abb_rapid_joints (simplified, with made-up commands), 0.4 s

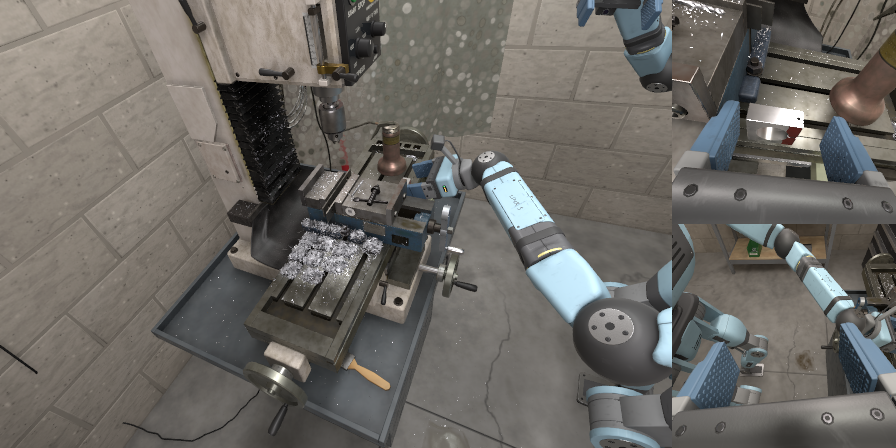R joints 31 38 -7 125 -67 87 -39, 434 -219 1292, -10 92 -39, 98 16 10, 94. L joints 53 9 -75 76 -14 -64 -99, 745 -11 999, 93 1 -37, 1 -100 0, 76. Torso joints 424. Camera 563 650 1540, 39 -60 -70, -90 -42 -13
T_ROB_R: MoveAbsJ [30.8,38.2,-7.2,125.2,-67.3,86.6,-39.4], v10, fine, tool0;
T_ROB_R: g_MoveTo 94.0;
T_ROB_L: MoveAbsJ [52.7,9.4,-75.0,75.9,-14.1,-64.0,-98.6], v10, fine, tool0;
T_ROB_L: g_MoveTo 76.0;
Set_torso [423.9];

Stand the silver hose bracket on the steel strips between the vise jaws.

T_ROB_L: MoveAbsJ [53.3,8.0,-75.0,70.9,-14.2,-60.1,-98.0], v60, fine, tool0;
